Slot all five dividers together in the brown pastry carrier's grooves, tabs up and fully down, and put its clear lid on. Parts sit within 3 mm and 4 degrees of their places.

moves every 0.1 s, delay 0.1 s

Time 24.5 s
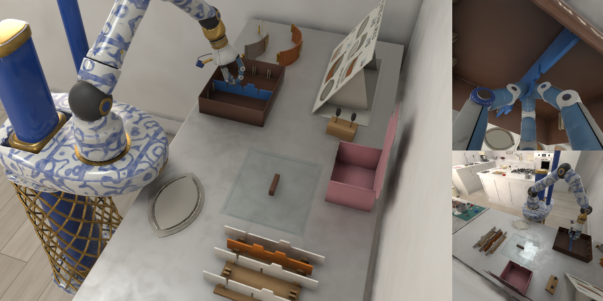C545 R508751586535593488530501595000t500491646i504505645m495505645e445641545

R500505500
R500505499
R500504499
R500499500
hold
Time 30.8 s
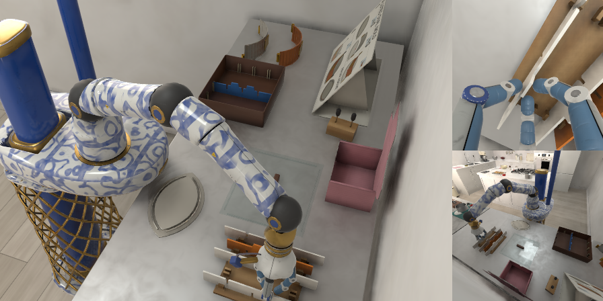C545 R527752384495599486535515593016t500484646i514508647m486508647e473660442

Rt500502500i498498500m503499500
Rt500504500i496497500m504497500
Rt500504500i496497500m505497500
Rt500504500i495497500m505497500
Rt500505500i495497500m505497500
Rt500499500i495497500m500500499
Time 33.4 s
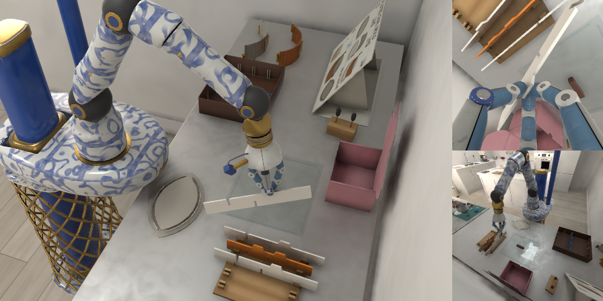C545 R528720439521597489496513599000t500490646i505504646m495504645e448620473

R499494562500485497500
R500495561500485498500
R501496561500486498500
R501498561500486499500
R501499561500485500500
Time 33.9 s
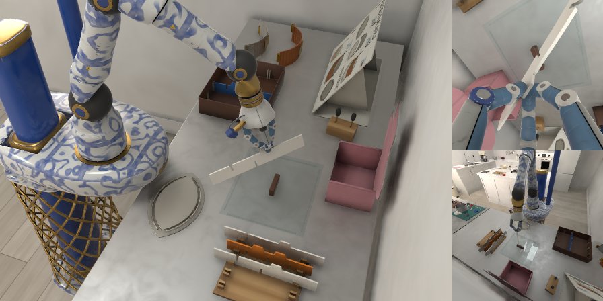C545 R528716473529595494471515595000t500490646i505504646m495504645e439615483

R501500561501485500500
R502501562500485501500
R502503562499485502500
R503504562499486502500
R503505562498486503500
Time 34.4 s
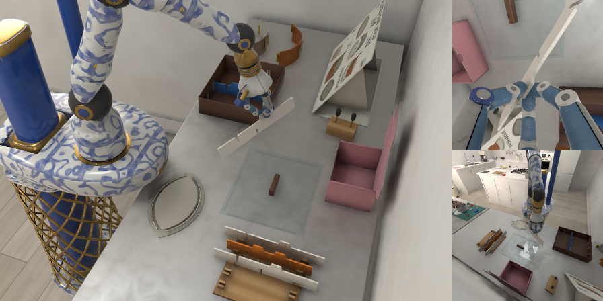C545 R528717507529596501446516583000t500490646i505504646m495504645e442616489

R504506563497486504500
R504508564496485505500
R504510563496485505500e529520527
R504511563496486506500m532480468e530525532
R505512563495486507500
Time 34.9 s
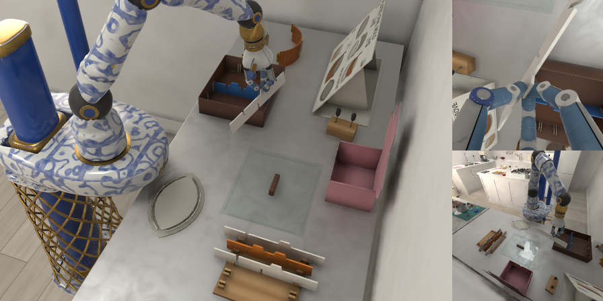C545 R530721541520598501425515564000t500490646i505504646m496504645e456623500

R505513563495486507500
R505513561496486507500
R504514557497487507500
R504515552497489507500
R503515539498491505500
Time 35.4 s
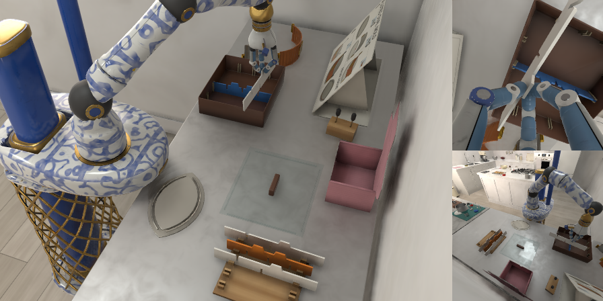C545 R531728574506600495409508542000t500490646i505504646m495504645e472644521

R502514526499494503500
R501508513500497501500
R501503504
hold
hold
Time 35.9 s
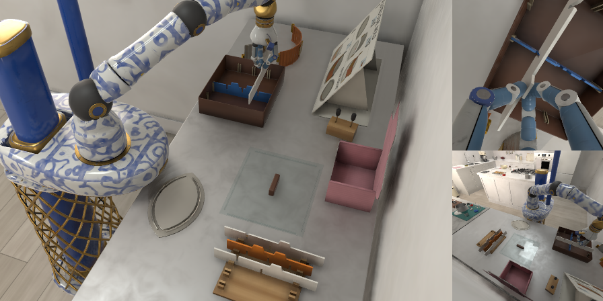C545 R532734587501600492406503533000t500490646i505504646m495504645e476660533

hold
hold
R499500500501501500500
R499501502502502502500
R499502502
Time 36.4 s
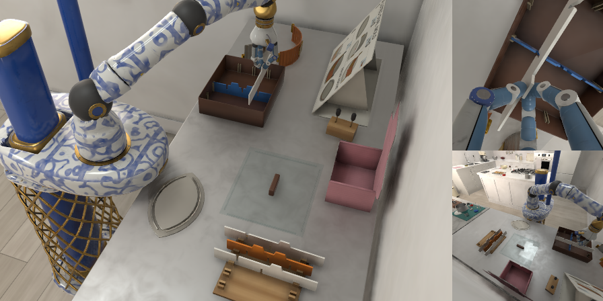C545 R532734587501600494406503534000t500490646i505504646m495504645e476659532

R500504501
R499506500
R500505501
R501504503
R501503503
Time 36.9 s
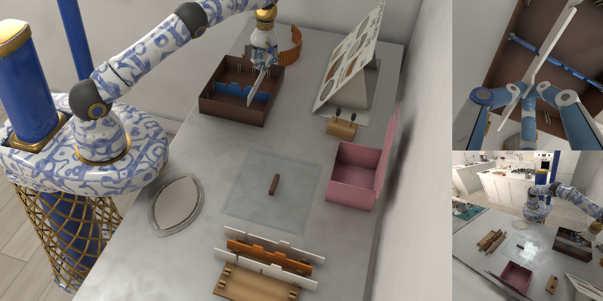C545 R532737587499600494406501534000t500490646i505504646m495504645e476661532

R500504501
R500505500
R500506500501500500500
R500506499502500500500
R500505499502500499500
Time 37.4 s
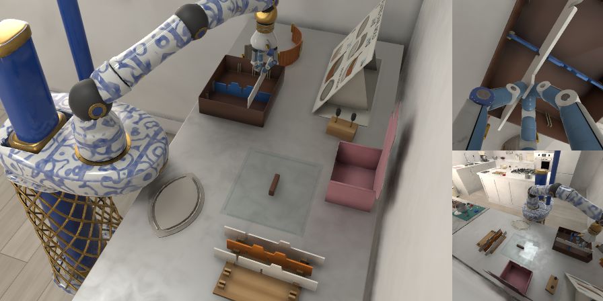C545 R532739588499600495406501534000t500490646i505504646m496504645e477663533

R499505498502500499500
R498505498502500499500
R499504498
R500505499
R500505500
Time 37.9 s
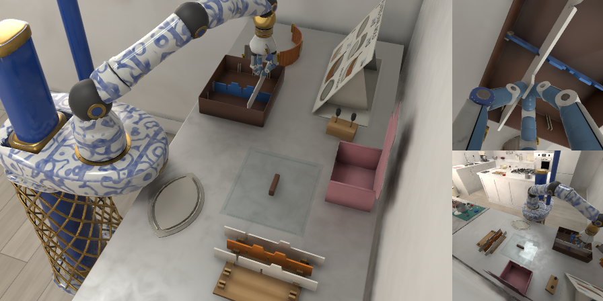C545 R532742587501600498406501534000t500490646i505504646m495504645e477660530

R500506500
R500505500
R500505500
R500505500
R500505499
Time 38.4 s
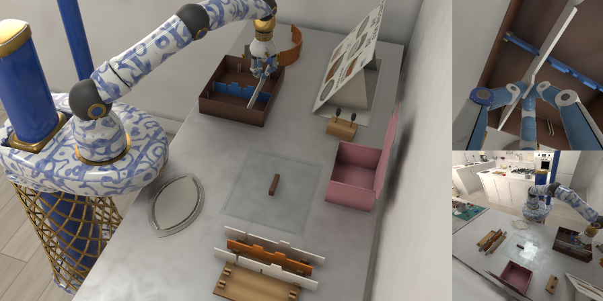C545 R532745587501600498406501534000t500490646i505504646m495504645e478661531

R500505499
R500505500
R500506500
R500506500
R500505500
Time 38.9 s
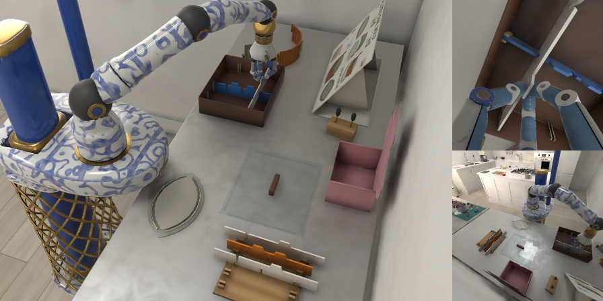C545 R532749587501600498406501534000t500490646i505504646m495504645e478663531

R499505500
R499505499
R500505499
R500505500
R500506500
